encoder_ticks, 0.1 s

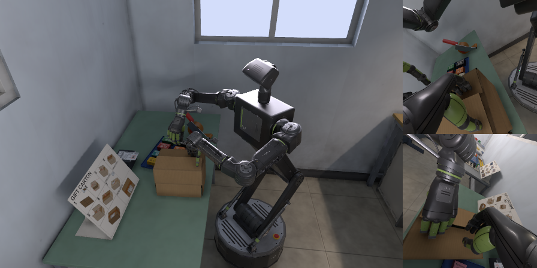R joints 66 64 -48 126 78 -77 26, 424 -203 285, -1 2 -100, 85 53 0, 16, tips 15 32 124, 21 62 125, 4 62 125, -12 63 122, -28 65 109. L joints 78 10 -77 90 100 -74 -41, 377 -101 207, 3 4 -100, 46 89 5, 74, tips 11 4 123, 21 -83 125, 4 -87 125, -13 -84 122, -28 -86 109. Torso joints 424. Base. Camera 981 902 1177, -44 -70 -57, -84 54 -1
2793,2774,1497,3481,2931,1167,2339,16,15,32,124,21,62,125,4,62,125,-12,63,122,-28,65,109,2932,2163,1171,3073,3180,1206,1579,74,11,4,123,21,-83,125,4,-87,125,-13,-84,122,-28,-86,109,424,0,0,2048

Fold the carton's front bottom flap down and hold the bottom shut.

2793,2775,1497,3480,2932,1167,2338,16,14,32,125,21,62,126,4,62,125,-12,62,121,-28,65,109,2905,2173,1174,3076,3182,1227,1564,56,15,-13,124,21,-81,125,4,-85,125,-13,-82,122,-28,-83,109,423,0,0,2048
